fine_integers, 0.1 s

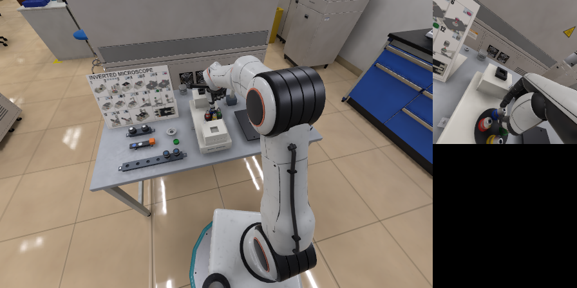R 723 246 840, 0 1 -100, 100 8 0, 7, tips 17 46 177, 26 85 178, 10 63 99, -14 59 87, -31 57 79. Base. Camera 15 164 1434, 59 5 -80, 9 -100 0
72264,24647,84047,-21344,-23035,-101,691,1706,4588,17663,2594,8480,17824,962,6339,9855,-1376,5912,8743,-3065,5747,7889,0,0,0

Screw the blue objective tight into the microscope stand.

72265,24705,84102,-21343,-23034,-102,0,2185,4748,17608,2247,8288,17763,960,6329,9810,-1385,5903,8714,-3029,5751,7894,-1,1,2
